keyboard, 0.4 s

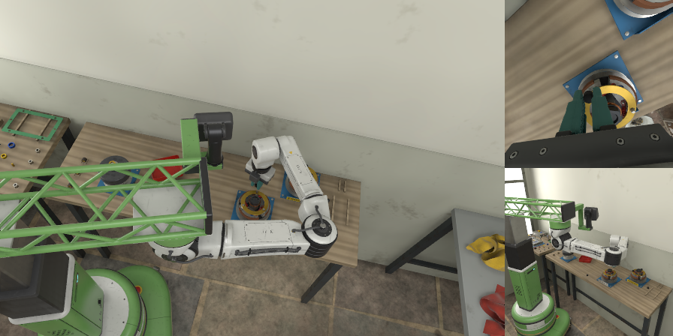R 135 1200 697, -1 100 1, 83 1 -55, 15. Base. Camera 1313, 8 84 54, 100 -10 0

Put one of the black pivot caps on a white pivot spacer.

> d2 f8 s11 q6 x14
